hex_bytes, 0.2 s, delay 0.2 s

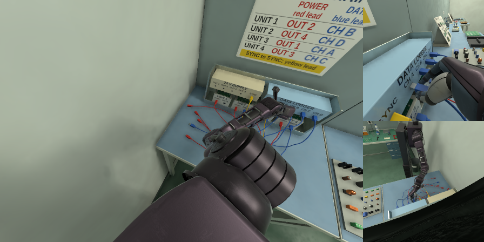R 513 492 421, 36 67 65, 89 -5 -45, 5, tips 9 26 104, 13 51 106, 6 37 55, -8 35 49, -18 34 45. Base. Head -45 55. Camera 1526, 0 82 57, 100 0 0

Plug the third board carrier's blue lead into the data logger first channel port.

8177FC810800800800FFF800800800800800800800800800800800800800800800800800800800800
